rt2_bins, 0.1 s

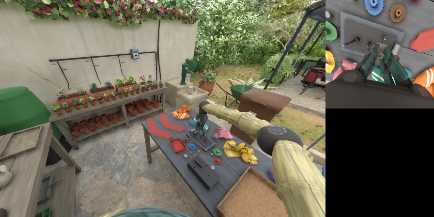R 878 237 120, -1 -1 -100, 30 95 -1, 14. Base. Camera 120 55 808, 65 51 -56, 62 -78 0

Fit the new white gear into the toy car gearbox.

0 128 129 127 128 128 128 235 128 128 128
